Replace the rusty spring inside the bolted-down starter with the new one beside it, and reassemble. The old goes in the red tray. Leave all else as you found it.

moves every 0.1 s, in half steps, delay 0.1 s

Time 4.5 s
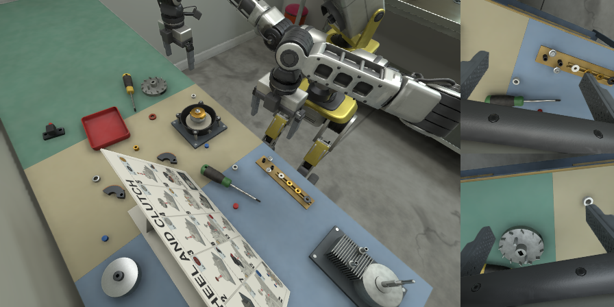C556 R461624435500600500574500433110e496578498 L534615354500600500574500433110e600572327

hold
R500496500 L500496500
R500484500e500484500 L500484500e500484500
R500470500e500468500 L500470500e500468500
R500456500e500458500 L500456500e500458500
R500448500e502454498 L500448500e500454502
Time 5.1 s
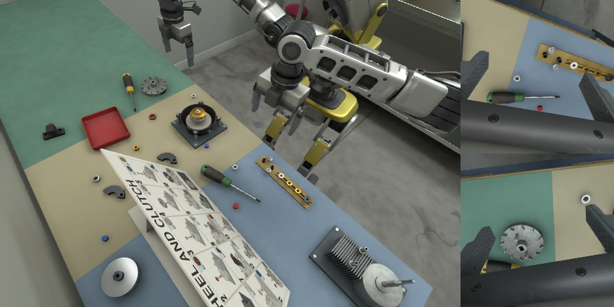C556 R461618435500600500574500433110e496572497 L534609354500600500574500433110e600566327

R500450500e502454498 L500450500e500456502
R500458500e500458500 L500458500e500460500
R500460500e500460500 L500460500e500460500
R500460500e500460500 L500460500e500460500
R500462500e500460500 L500462500e500460500
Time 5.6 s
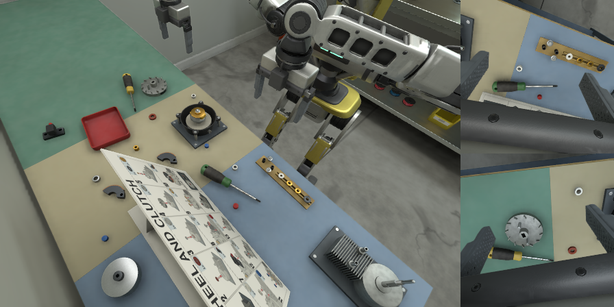C556 R461605435500600500574500433110e496561497 L534596354500600500574500433110e600555327

R500462500e500460500 L500462500e500460500
R500462500e500462500 L500462500e500460500
R500462500e500462500 L500462500e500462500
R500470500e498466502 L500470500e500464498
R500484500e498476502 L500482500e500474496
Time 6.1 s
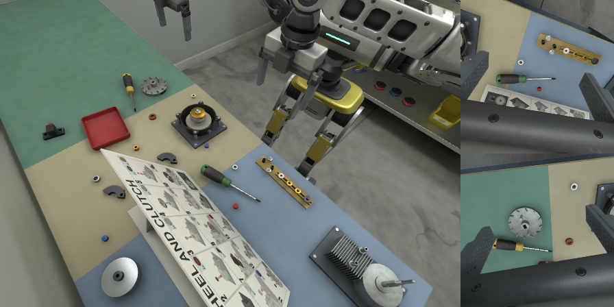C556 R461596435500600500574500433110e496551497 L534587354500600500574500433110e600545327

R500496500
hold
hold
hold
hold
hold
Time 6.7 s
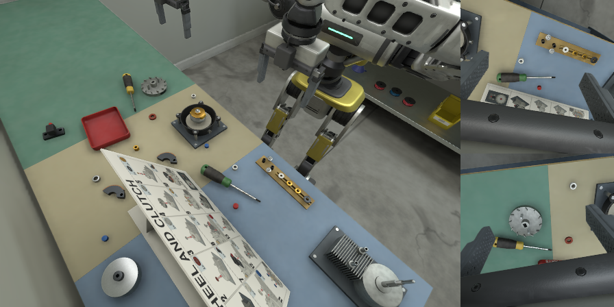C556 R461596435500600500574500433110e496549498 L534587354500600500574500433110e600543327

R498500498498500502500
R495504494496500502500
R491508493492498505500e500504504
R487510489491498507500e503506508
R484510486487498509500e503508510
R482514482483496510500e503512512
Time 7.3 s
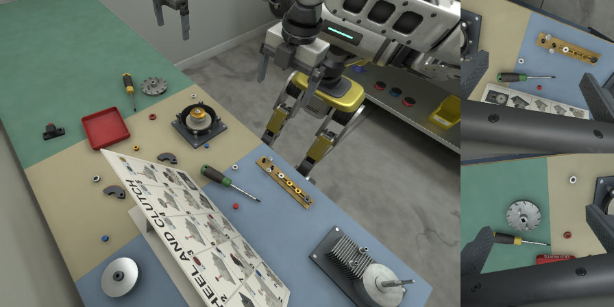C556 R459598433496600494575499434110e496551499 L534587354500600500574500433110e600543327

R478514478481496512500e503514514
R475514474479494514500e504518516
R475514468476492517500e504520516
R476514462474492519500e504524518
R475510456470490521500e504526518
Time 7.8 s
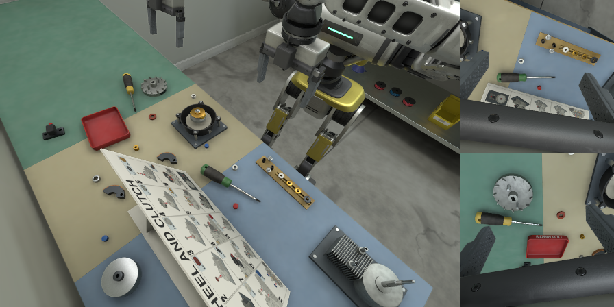C556 R453601426484595474579497438110e497556503 L534587354500600500574500433110e600543327

R479506450468488521500e504526518
R482502446466486524500e501530514
R488496439464484526500e499534512
R491488433461480528500
R496480426459478532500
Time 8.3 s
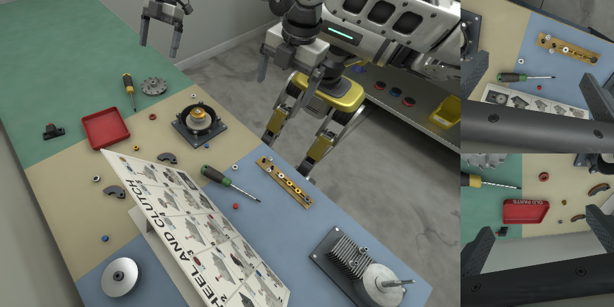C556 R448602410470575441588498452110e497564507 L534587354500600500574500433110e600543327

R504470421458474539500e494540505
R512456418459468548500e490546499
R517442416458464561500e485548491
R527426415457462575500e480544484
R538410420461460590500e479546476
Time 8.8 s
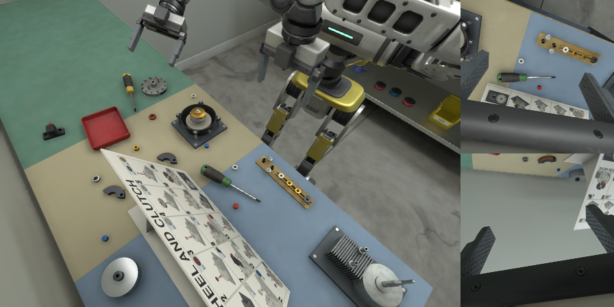C556 R451589388467529410592531476110e494576505 L534587354500600500574500433110e600543327

R545398431465464606500e477540472 L500500500e500500500
R551398447468470614500e479532470
R562402457472474621500e479524468
R573416466475480623500e479518468
R587430471473480623500e478512464
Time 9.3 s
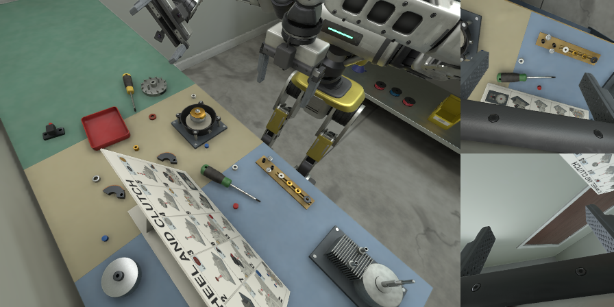C556 R465566374489482402536591479110e488584497 L534587354500600500574500433110e600543327

R602446475470480622500e478506462
R613470480470478622500e478502458
R617490488470476622500e480496458
R616512492470474620500e482496462
R612534496468472616500e482488458
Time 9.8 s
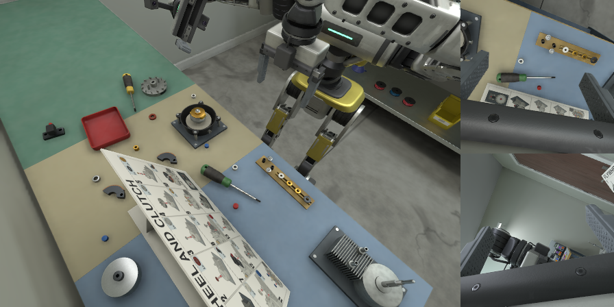C556 R493556369540471413443567452110e482584486 L534587354500600500574500433110e600543327

R601554502470468614500e484486461
R585568507471466610500e486484463
R567580511475462605500e486478463
R548590515476458603500e488474461
R528592519480456599500e492468465
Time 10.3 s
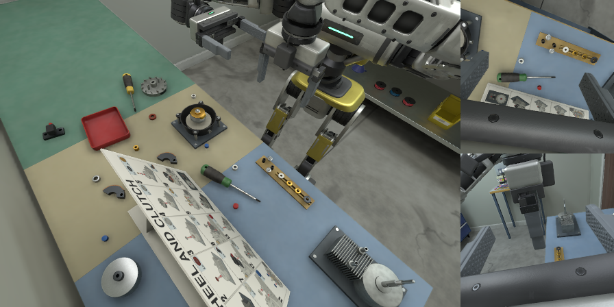C556 R517576371577518438444473422110e479579476 L534587354500600500574500433110e600543327

R510590523486454594500e494460462
R493586527491452589500e497460466
R473578529497452585500e499458468
R459566530500454578500e499462474
R449554531505456572500e502462476
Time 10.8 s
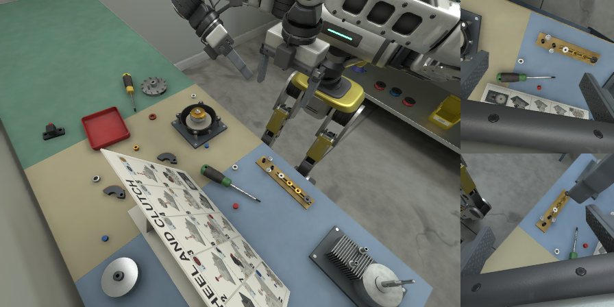C556 R514597378560573467516448416110e478569467 L534587354500600500574500433110e600544327

R441540530509460565500e504460478
R435526529510464559500e506462481
R436516527511468551500e507466485
R440508526515474545500e507470487
R446500522514480539500e507470489
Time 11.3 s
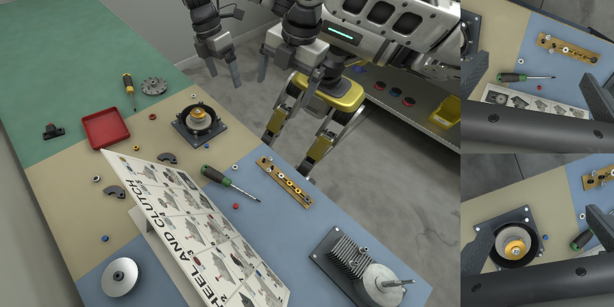C556 R497604386522597489563477426110e479560463 L534587354500600500574500433110e600544327

R454496519511482533500
R461494516511486525500
R471494513508490519500
R481494508505494514500
R490496505
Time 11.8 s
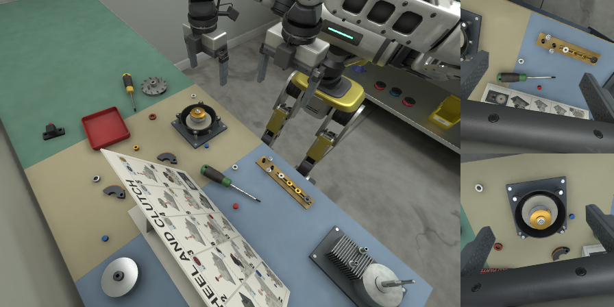C556 R488603390502600499574498433110e480556461 L534587354500600500574500433110e600543327

R496498502502500502500
hold
hold
B501500498
B508500487
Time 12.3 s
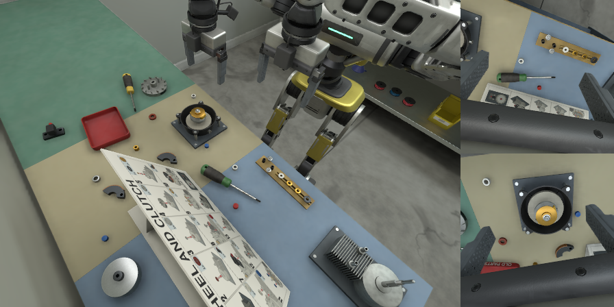C556 R487602390500600500574500433110e480556461 L534587354500600500574500433110e600543327

B519499469
B529499452
R496504500 L494502501 B535498442
B537498441
R500500502 B533499447
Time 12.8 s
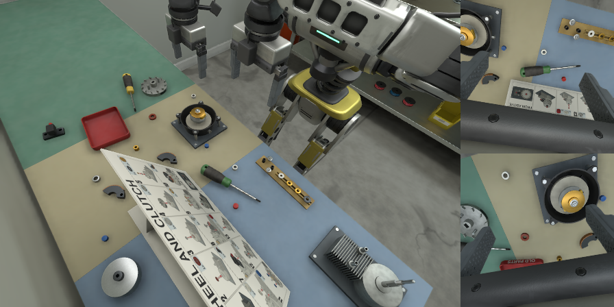C556 R472602400500600500562500421110e476556471 L511587356500600500562500421110e571543318

B524499460
B513499478
R504498500
L504498500
L502500498
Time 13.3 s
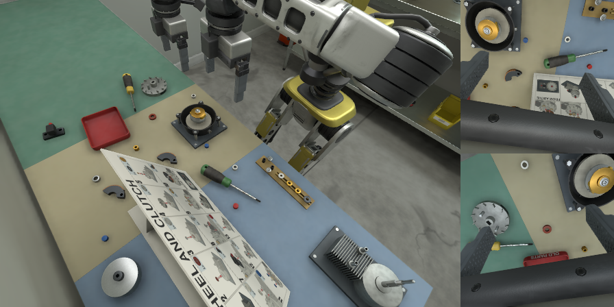C556 R465602405500600500555500417110e475556476 L501587359500600500556500417110e558543316

hold
hold
hold
hold
L503502492500494500500
L508504483502488498500
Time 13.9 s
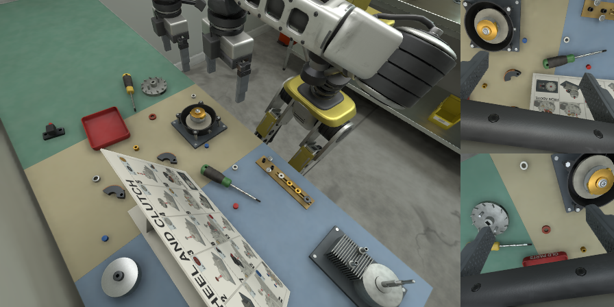C556 R465602405500600500555500417110e475556476 L501587358500600500557500418110e559544316

L515506468504478496500
L520508458504470496500
L523510449506466495500
L525510447505464493500
L525510447505462493500
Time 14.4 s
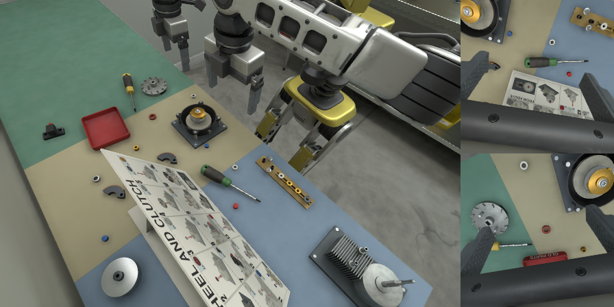C556 R465602405500600500555500417110e475556476 L506589347504600505577500436110e566546308

L525510447508462495500
L525510447508462495500
L523510447508464495500e544506473
L523510447506464497500
L523508447506462497500
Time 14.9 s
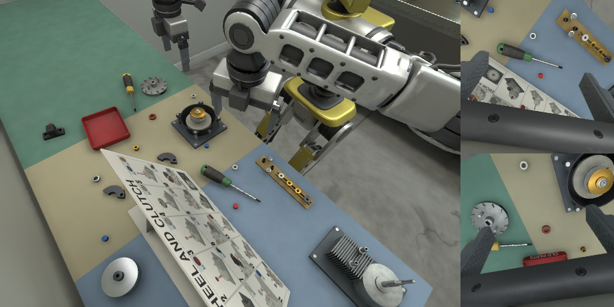C556 R465602405500600500555500417110e475556476 L513592331504599513595500469110e577549300

L523510447508462497500
L521510448508462499500
L521510448508464499500
L523510447508464499500
L523510445508462499500
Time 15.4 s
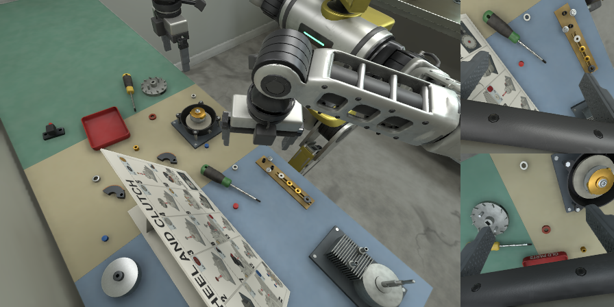C556 R465602405500600500555500417110e475556476 L519594319500598521600500500110e589553294

L521510446508462501500
L521510446506464501500
L521510448506464501500
L519510448508462501500e544510493
L519510446508462503500
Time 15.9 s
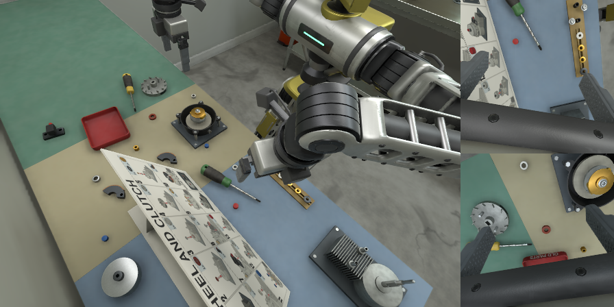C556 R465602405500600500555500417110e475556476 L524597304490596527594500534110e600558291

L521508446506464503500
L521508446506464503500
L521510446506462503500
L518510444507462505500
L518510444505464506500
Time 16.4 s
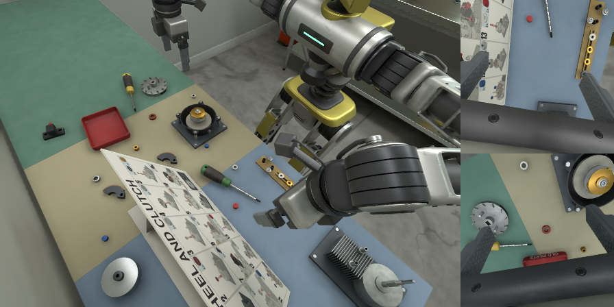C556 R465602405500600500555500417110e475556476 L530600288476593527574500567110e611562290

L520510444505464506500
L520510444505462506500
L520510444505462506500
L518508444505462506500
L518510442503464508494
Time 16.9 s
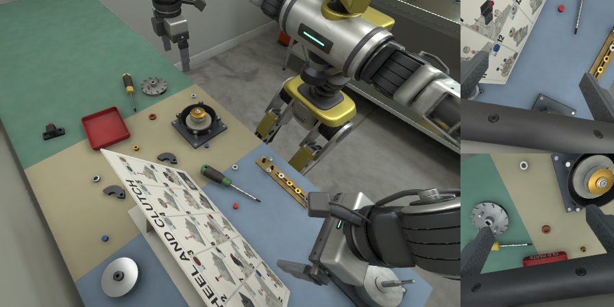C556 R465602405500600500555500417110e475556476 L535602274464591521550500587110e620567290

L516518436503464508500
L513528430503466508482
L508540425503468506500e506506501
L504548419501470506487
L502552417499470506500
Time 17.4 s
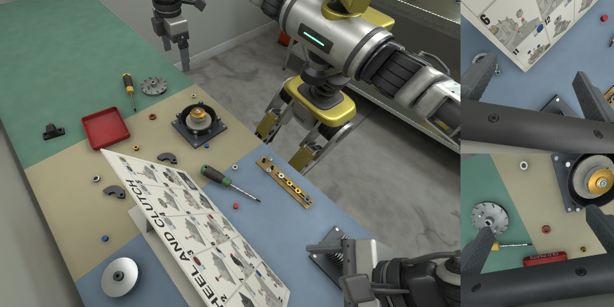C556 R465602405500600500555500417110e475556476 L538612253452587509518500598079e622570290

L502558417499470506500
L498558424501472506500
L497558434500478504490
L493560452498486502500
L491558471498492502500
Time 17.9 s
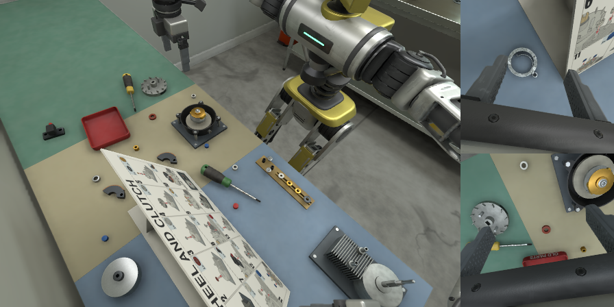C556 R465602405500600500555500417110e475556476 L537626237448586500499500600069e616574289

L492546485
L495528492
L496512498
L498504500
hold
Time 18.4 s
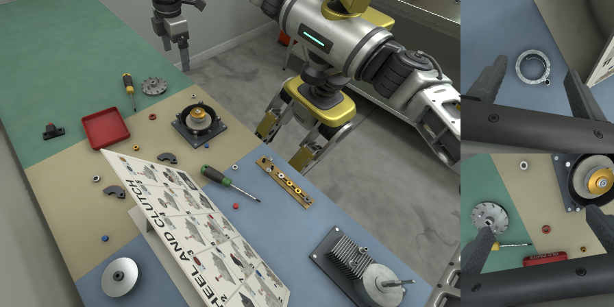C556 R465602405500600500555500417110e475556476 L536633235448585499498500600069e613576288

hold
L496510498
L492522499
L488538499
L486550499
L488550499
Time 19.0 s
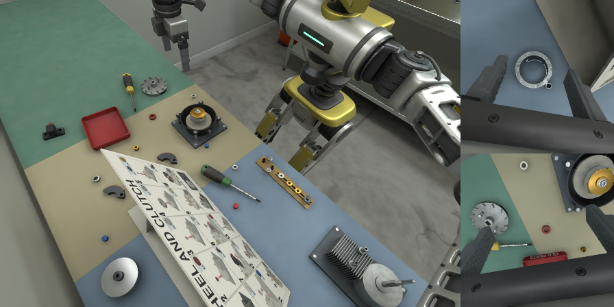C556 R465602405500600500555500417110e475556476 L534641235448585499498500600069e609579288

L494540499
L498526500
L500514500
L500506500
hold
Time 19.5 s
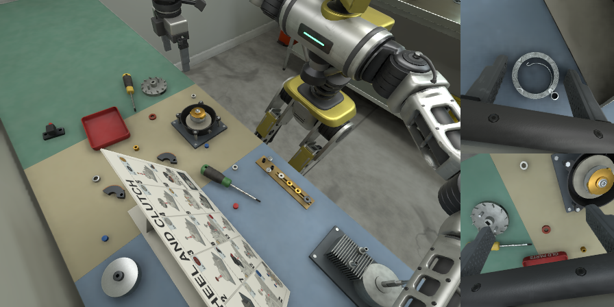C556 R465602405500600500555500417110e475556476 L533647234448585499498500600069e607582288

hold
L500500500500502500482
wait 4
L500500500500500500495
hold
hold
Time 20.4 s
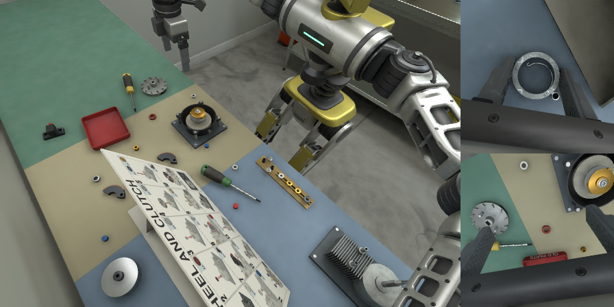C556 R465602405500600500555500417110e475556476 L533647234448585499499500600054e607582288

L500494500
L502486500
L506466499
Re500500500 L514448501e520472500
L524430504
L531424509
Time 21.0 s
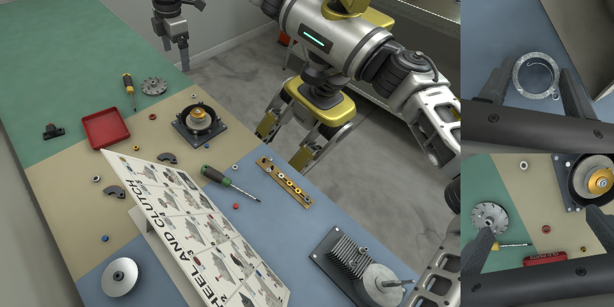C556 R465602405500600500555500417110e475556476 L535637235448585499499500600054e612577288

L538424516
L537428528502502500500
L528442553502508500500
L516460577500512500500
L504472596500516500500
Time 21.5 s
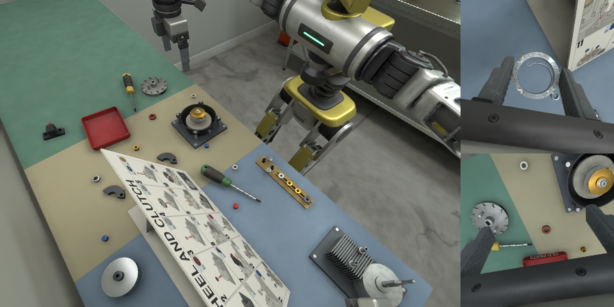C556 R465602405500600500555500417110e475556476 L543621243448585501502500600054e627574291

L493480605502520500500
L483492608502524500500
L477502607502528500500
L472508603500534500500
L468514602500536500500
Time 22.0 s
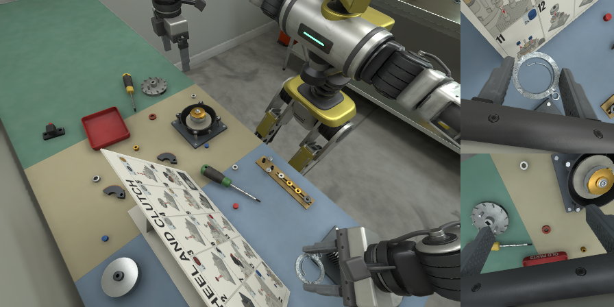C556 R465602405500600500555500417110e475556476 L540618271449585512523500597054e633575294

L464516600502538500500e477490492
L464516600502538500500e469486489
L466514598500538500500e467486489
L468516600500536500500
L466516600502536500500
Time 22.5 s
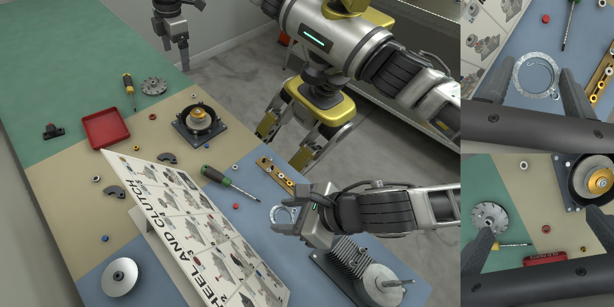C556 R465603405500600500555500417110e475556476 L531622298457586528555500584054e625573291

L466516598502538500500
L468514598500538502500
L468514598500536502500e431486493
L468514598500536500500
L468514598500536500500
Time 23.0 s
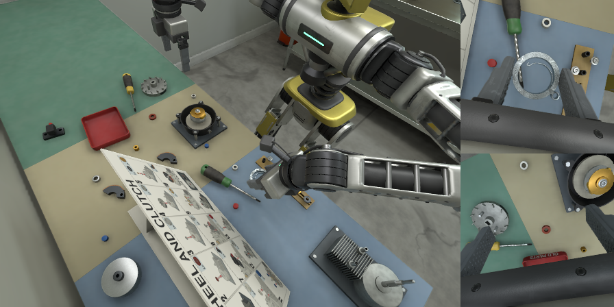C556 R465602405500600500555500417110e475556476 L522626324468585541580500561054e607570288

L468516598502538500500
L470516596502536500500
L469514592500536500500
L473512585500532502500e414500521
L479510565500524502500e436500519
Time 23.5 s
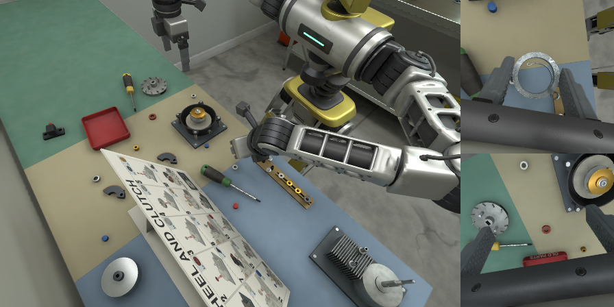C556 R465602405500600500555500417110e475556476 L513631352486585550596500528054e583570291

L486506542500516500500e457500514
L494502519500508500500
L499500506
hold
hold
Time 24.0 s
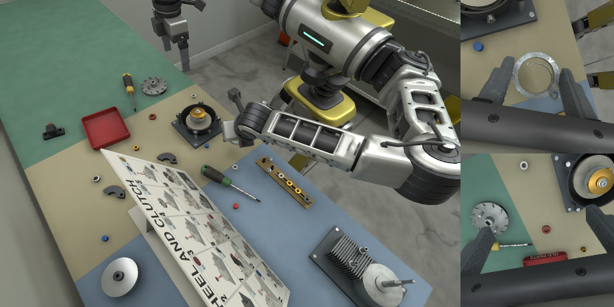C556 R465602405500600500555500417110e475556476 L511632358489585551598500520054e578570293

L500512500
L500526498
L500544498
L500556500
L498556500
